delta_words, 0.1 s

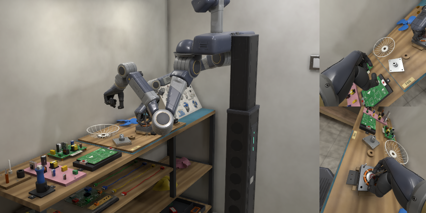R -92 597 1946, 16 99 -7, -78 8 -62, 8, tips 17 30 107, 18 62 108, 6 44 68, -10 42 60, -22 41 54. L -220 435 1690, 0 100 0, 71 0 -70, 12, tips 17 -28 107, 17 -66 108, 6 -43 74, -10 -41 66, -21 -39 60. Base. Camera 1476, 0 24 97, 100 2 0

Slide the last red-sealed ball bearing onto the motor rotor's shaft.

R down 1 tipaway 0 open 3t500497500i500502500m500500500r500500499l500500500 L right 0 close 1t500500500i500500500m500500499r500501500l501500500 B500500500
